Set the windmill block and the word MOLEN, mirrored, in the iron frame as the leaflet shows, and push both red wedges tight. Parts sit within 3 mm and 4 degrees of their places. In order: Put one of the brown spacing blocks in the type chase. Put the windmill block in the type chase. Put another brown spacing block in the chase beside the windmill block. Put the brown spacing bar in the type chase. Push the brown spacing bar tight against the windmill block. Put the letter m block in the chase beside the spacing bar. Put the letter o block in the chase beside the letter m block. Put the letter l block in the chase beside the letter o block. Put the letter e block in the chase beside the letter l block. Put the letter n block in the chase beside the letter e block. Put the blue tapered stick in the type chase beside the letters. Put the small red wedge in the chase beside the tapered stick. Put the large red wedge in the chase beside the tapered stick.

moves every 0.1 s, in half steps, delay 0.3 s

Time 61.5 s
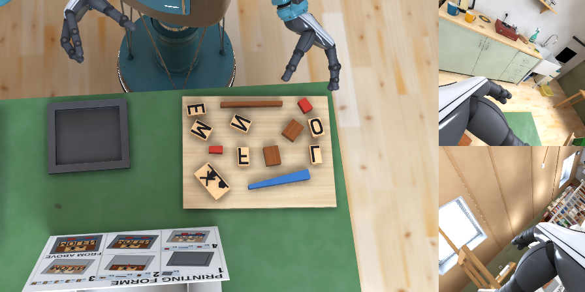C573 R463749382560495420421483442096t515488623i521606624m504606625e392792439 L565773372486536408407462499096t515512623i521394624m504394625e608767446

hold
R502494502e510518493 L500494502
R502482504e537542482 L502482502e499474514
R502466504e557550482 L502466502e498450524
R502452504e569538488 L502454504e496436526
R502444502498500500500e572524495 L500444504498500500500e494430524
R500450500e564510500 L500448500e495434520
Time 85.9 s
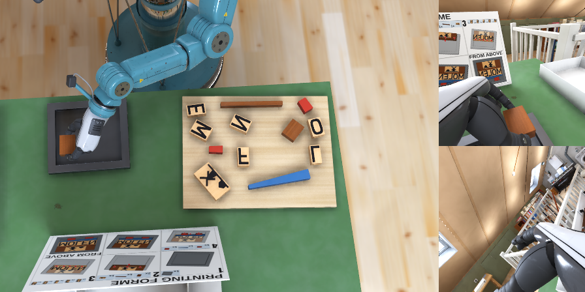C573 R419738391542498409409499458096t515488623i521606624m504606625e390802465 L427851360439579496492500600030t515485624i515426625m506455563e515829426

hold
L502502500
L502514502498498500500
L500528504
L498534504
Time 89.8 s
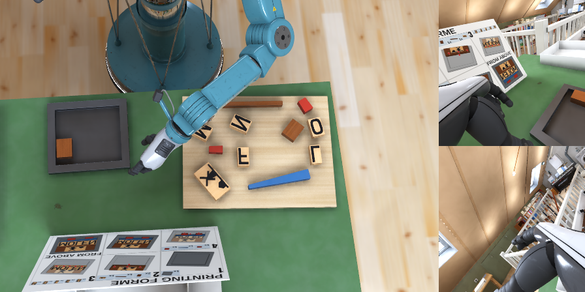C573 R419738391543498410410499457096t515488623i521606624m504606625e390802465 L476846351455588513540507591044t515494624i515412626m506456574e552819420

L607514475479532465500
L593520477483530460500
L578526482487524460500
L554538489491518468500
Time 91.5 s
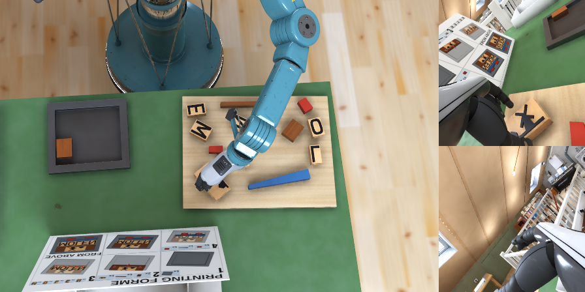C573 R419738391542498409409499458096t515488623i521606624m504606625e390802465 L518858341500600500577500564039t515490624i515416626m506456574e566809420

L500504500t500497500i500505500
Lt500497500i500505500
Lt500496500i500501500
Lt500497500i500503500
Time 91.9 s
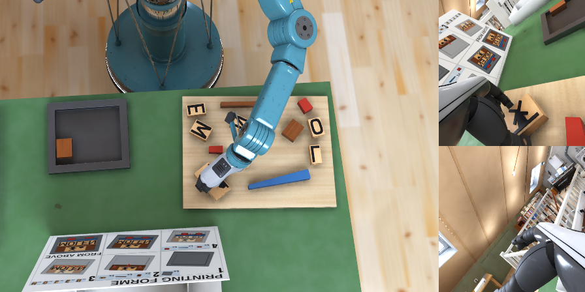C573 R419738391542498409409499458096t515488623i521606624m504606625e390802465 L518863341500600500577500564032t515486624i515421626m506456574e564811420

Lt501492499i501508499m500500498
Lt501488498i501514497m500500497
L500496500t501488498m500500497
L500474500t501486498i501514498m500500497
L496450500500498500500m500500497
L480436505494492506500m500500497
L460438515486486516500m500500497e536488517
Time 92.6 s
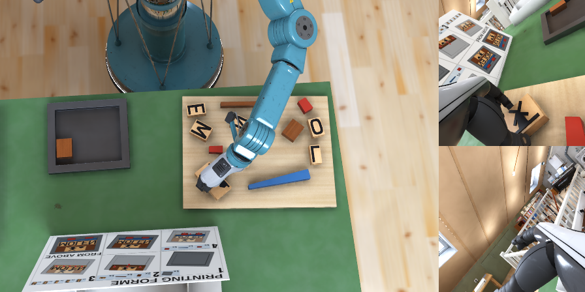C573 R419738391542498409409499458096t515488623i521606624m504606625e390802465 L518863341500600500577500564029t515485624i515425625m506456571e565811420

L437452526483476526500e537504529
L413466532483468532500m500500497
L393476535491464534500
L383484537501462530500
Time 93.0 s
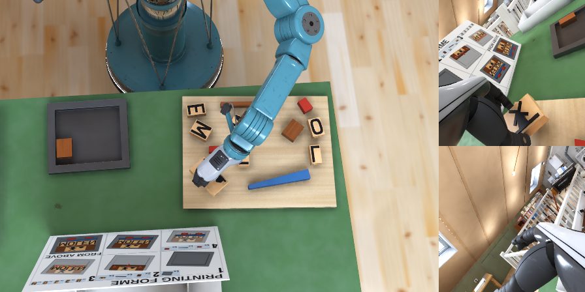C573 R419738391543498409409499457096t515488623i521606624m504606625e390802465 L514851342495600494573508568029t515484624i515425625m506456568e569808422

L381492537511460522500m500499498
L381496535516460516500
L379502533518460512500
L379508533520460505500
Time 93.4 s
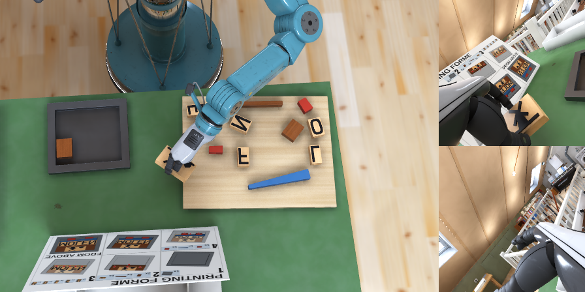C573 R419738391542498409409499458096t515488623i521606624m504606625e390802465 L492845349476596484549527583029t515484624i515425625m506456565e567816426

L379514533522460493500
L381518531521462479500
L393524527519466469500
L411532524515472468500
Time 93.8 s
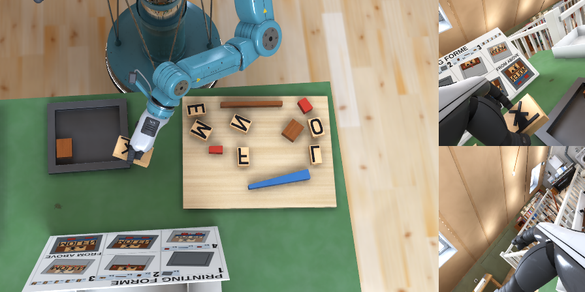C573 R419738391542498409409499458096t515488623i521606624m504606625e390802465 L469845355471595488524520595029t515484624i515425625m506455563e542828425

L438542518509480472500
L462544511503488480500
L484530504502494490500
hold
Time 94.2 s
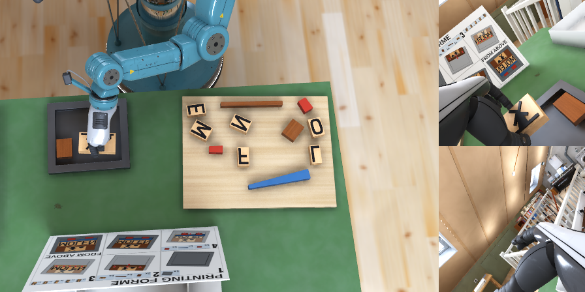C573 R418738391542498409409499458096t515488623i521606624m504606625e390802465 L444851362491600498497502600029t515484624i515425625m506455563e509824422

L500502500
hold
hold
L502502502498502502500
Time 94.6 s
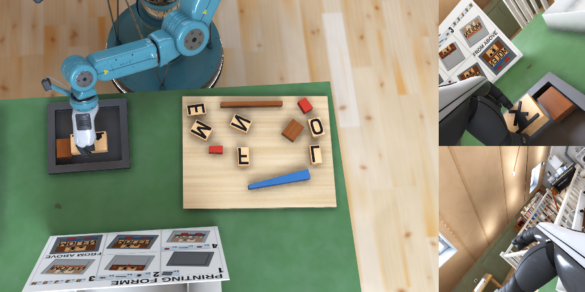C573 R419738391542498409409499458096t515488623i521606624m504606625e390802465 L439857364501600500491500600029t515484624i515425625m506455563e500821424

L502508506
L500518504500502502500
L498528502
L500530500
L500526500
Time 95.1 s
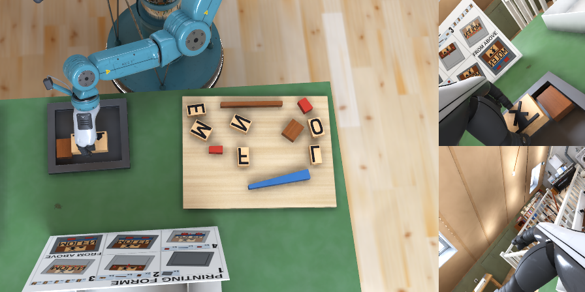C573 R419738391542498409409499458096t515488623i521606624m504606625e390802465 L439858364500600499492501600029t515484624i515425625m506455563e502822424

L500518500t500486498
L500510500
hold
hold
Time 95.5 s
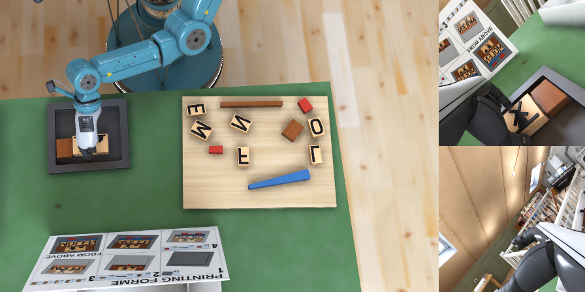C573 R419738391542498409409499458096t515488623i521606624m504606625e390802465 L439864364499600499492501600029t515484624i515425625m506455563e502823425

hold
L500502500t500493499i501507499
Lt500499500i500500501
Lt500501500i500499500
Lt500502500i500499500
Lt500502500i500498499
L500496502t500503500i500497500
L500476502t500505500i500493500m500501504
L500460502t500503500i500495500m500501507
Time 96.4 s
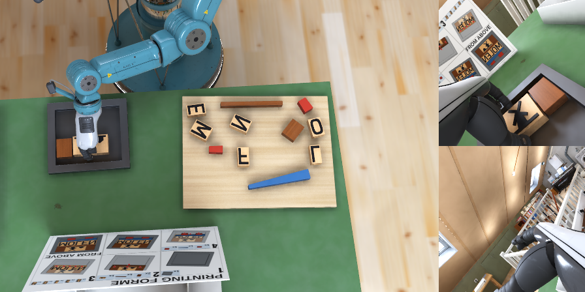C573 R419738391542498409409499458096t515488623i521606624m504606625e390802465 L439865365499600499492501600032t515486624i514423626m506455563e502824426

L500468500i501497500m500502507
Lt501500500m500500506
Lm500500504
Lm500499503
